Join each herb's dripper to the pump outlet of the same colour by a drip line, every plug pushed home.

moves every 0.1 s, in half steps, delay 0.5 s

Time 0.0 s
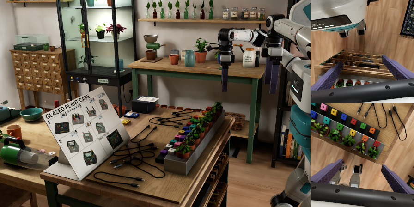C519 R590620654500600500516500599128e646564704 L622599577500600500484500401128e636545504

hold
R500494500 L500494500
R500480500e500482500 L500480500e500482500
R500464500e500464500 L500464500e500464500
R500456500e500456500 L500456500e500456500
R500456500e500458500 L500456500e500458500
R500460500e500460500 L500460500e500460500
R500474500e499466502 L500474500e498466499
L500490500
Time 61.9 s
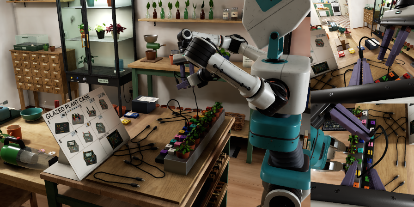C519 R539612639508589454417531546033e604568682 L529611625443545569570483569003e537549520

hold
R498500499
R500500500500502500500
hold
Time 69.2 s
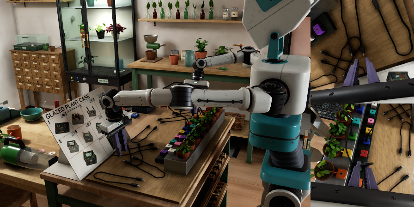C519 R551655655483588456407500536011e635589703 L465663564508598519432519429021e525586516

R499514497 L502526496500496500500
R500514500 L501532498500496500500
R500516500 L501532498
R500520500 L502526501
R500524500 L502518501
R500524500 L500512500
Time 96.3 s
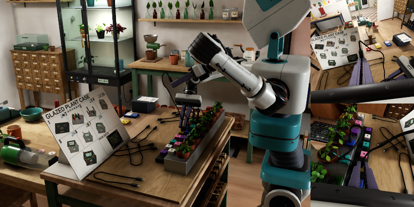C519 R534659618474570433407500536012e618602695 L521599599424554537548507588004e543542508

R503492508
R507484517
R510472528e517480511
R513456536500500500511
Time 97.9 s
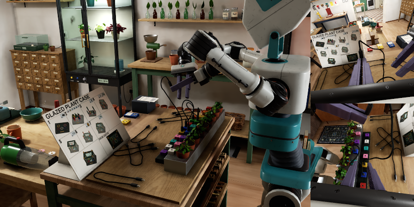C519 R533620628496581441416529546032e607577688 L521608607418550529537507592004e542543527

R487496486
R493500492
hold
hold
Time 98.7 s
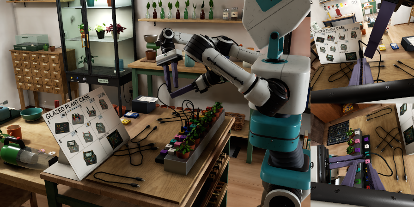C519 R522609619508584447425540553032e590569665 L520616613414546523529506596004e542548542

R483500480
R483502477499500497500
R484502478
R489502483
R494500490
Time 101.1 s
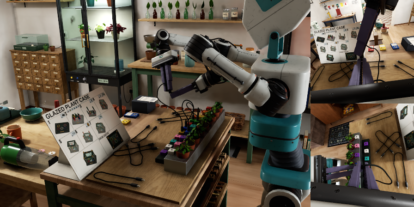C519 R517609612509584446426542552012e584570654 L520616613414546523529506596007e542548542

R497494501 L514492496
R498490504 L522488493
R508490511499498502500 L518484491501498498492
R525492522500496504500 L506480489507496495500
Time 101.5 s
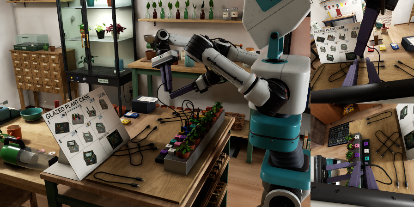C519 R517609612509584446426542552012e584570654 L520616613414546523529506596024e542548542

R542498536500494509500e546486592 L483480489515490488500e491494461
R558504544501490512500 L459484487524484481500e482504445
R571508549501488514500 L444486486532478474500e472516433
R578512555502486517500 L431486486541472470500
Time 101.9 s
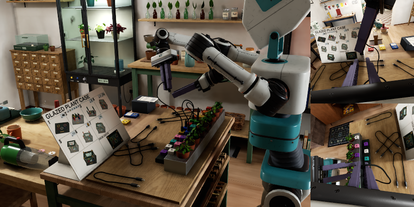C519 R517607613509584446425541552012e584569653 L524613611414547522528505596024e543547542

R580516558504484518500 L423486487545466467500
R577524559504482518500 L423494487544464464500
R574532562504482518500 L422502488544462464500
R570538564505482516500e586524555 L423514491541458465500
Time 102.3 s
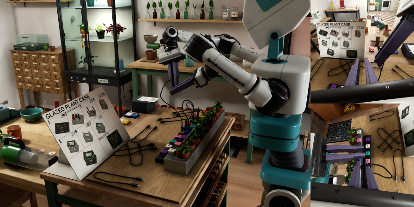C519 R529608623504585448419533547012e598567675 L516609608419555521516485598016e539548530

R563546560505482516500e583524544 L426524495538456466500
R551556549507484517500 L428532496536456467500e486534497
R538568536506486514500 L426536495534454466500e486532504
R522580518505488512500 L425538497532452465500
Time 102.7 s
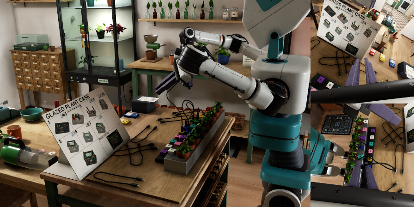C519 R546613636497587450409519538012e617572693 L499608606430568521481453586016e533556517

R512586504504490509500 L428542498529450466500
R505578491 L436546498527448467500
R503560481 L446550499526446468500
R502538474 L462560500523446469500
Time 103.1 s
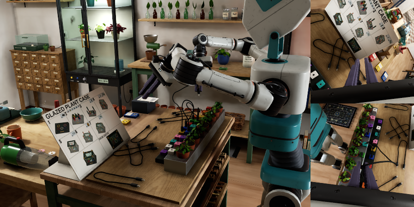C519 R558625647491588454404505527012e634578702 L482615604444580520440444557016e529564516

R502520474 L477572501519448469500
R502510483 L489584503515450472500
R501504489499500502500 L494590506511458479500
L494590506507472486500
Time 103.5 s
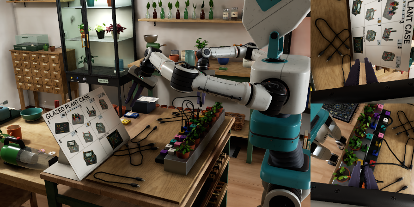C519 R560642645490589455403501523012e637585703 L468625604459590518411457515016e527573524

R500500500 L494584503505484491500
R500500500 L495572504
L496554503
L499532502
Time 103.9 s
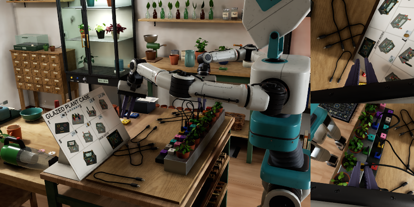C519 R560645641490589455403500523012e636586703 L465643605473595516405477476016e527582533

L498516499
hold
hold
hold
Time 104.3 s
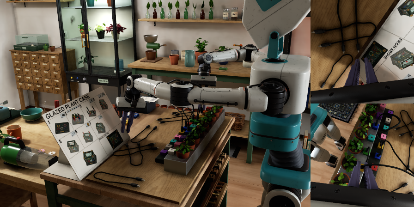C519 R560645641489588455403500523012e636587703 L464660606476596516407482469016e527591536

R499504497
R499508497 L500500500
R501512498
R501512498
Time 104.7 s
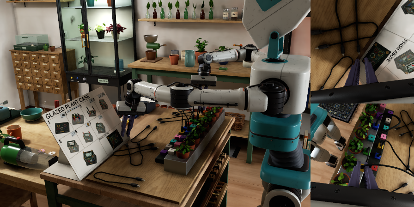C519 R560645641489588455403500523012e636587703 L464662606476596516407482469016e527592536

R500512500
R500512500
hold
hold
hold
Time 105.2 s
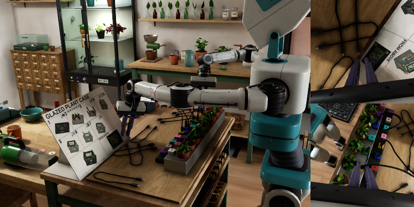C519 R560647641489588455403500523012e636587703 L464662606476596516407482469016e527592536

R500512500 L502508501
R500520500 L503516499
R500522500e498498499 L501528498498502499500
R498520499e498496499 L501536498498504499500
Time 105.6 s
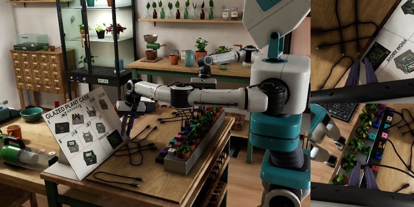C519 R560649641489588455403500523012e636588703 L464662606476596516407482469016e527592536

R500520500e494504499 L502536501e502512501
R500524500 L500528500500502500500
R500526500 L499518502
R500524500 L498516499
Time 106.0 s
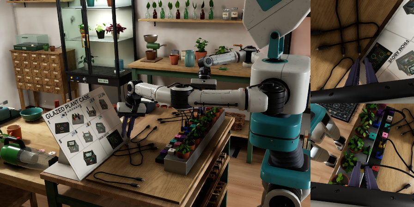C519 R560650641489588454403499523012e636588703 L464665605476596516406482470016e527593536

R500518500 L497508501
R500510500
hold
L497500501
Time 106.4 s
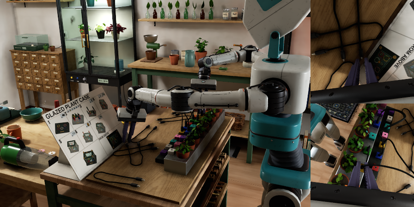C519 R560650641489588454403499523012e636588703 L465671605476596516406482472016e527596536

hold
hold
R500504500
R500500500501500498510 L499502502500500500484
R500498500501500498505
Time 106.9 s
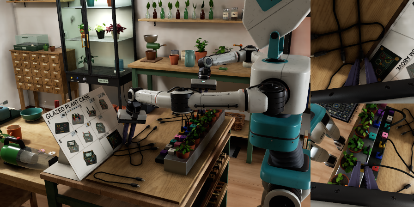C519 R560650641489588454403499523012e636588703 L465672605476596516406482472016e527596536

hold
hold
hold
hold
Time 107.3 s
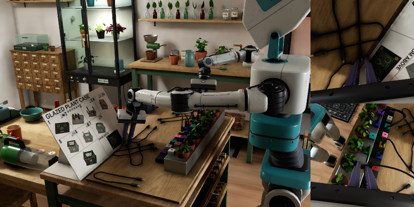C519 R560650641489588454403500523012e636588703 L465672605476596516406482472016e527596536

hold
R501496503 L501498498
R502488505 L501494498
R502474513 L500486500
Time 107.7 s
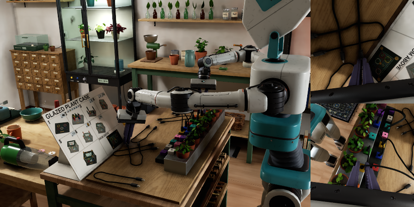C519 R560650641490589455403500523017e636587703 L465672606476596516406482472003e527596536

R503462520 L500478500
R506446528 L503468499500504500500
R508434536500500500540 L504458500499508502500
R509428548500500500540 L506448501498514504500
